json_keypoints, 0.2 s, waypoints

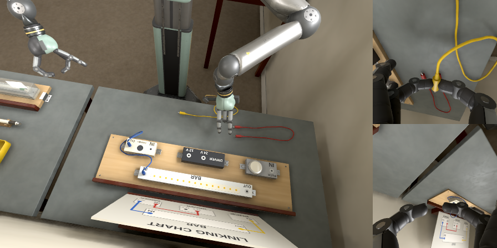R 477 -346 1064, 44 31 -84, -69 72 -10, 22, tips 0 -21 129, 23 103 129, 0 19 131, -23 103 129. L 462 359 928, 21 30 -93, -98 14 -17, 6, tips 0 14 129, 23 -74 146, 0 -9 131, -23 -75 147. Base. Camera 937 196 1722, -46 -2 -89, -16 99 6
{"right": {"points": [423.5, -384.1, 1164.4, 491.2, -361.7, 1065.7, 461.9, -331.3, 1061.5], "thumb": [0.0, -20.8, 129.1], "index": [23.0, 102.5, 129.1], "middle": [0.0, 19.3, 130.8], "ring": [-23.0, 102.5, 129.0]}, "left": {"points": [437.3, 323.1, 1039.3, 449.5, 361.1, 925.4, 474.6, 357.4, 929.7], "thumb": [0.0, 14.1, 128.8], "index": [23.0, -73.9, 146.1], "middle": [0.0, -9.3, 131.4], "ring": [-23.0, -74.9, 146.5]}, "base": [0.0, 0.0, 0.000]}

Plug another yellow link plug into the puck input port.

{"right": {"points": [424.2, -385.0, 1164.0, 491.9, -362.5, 1065.2, 462.5, -332.0, 1061.2], "thumb": [0.0, -21.3, 129.0], "index": [23.0, 103.0, 129.5], "middle": [0.0, 19.4, 130.8], "ring": [-23.0, 102.4, 129.2]}, "left": {"points": [436.5, 306.6, 1008.0, 443.9, 353.3, 897.3, 463.5, 349.2, 898.7], "thumb": [0.0, 2.1, 120.8], "index": [23.0, -76.9, 145.1], "middle": [0.0, 10.7, 117.4], "ring": [-23.0, -76.9, 145.5]}, "base": [0.0, -0.1, 0.000]}
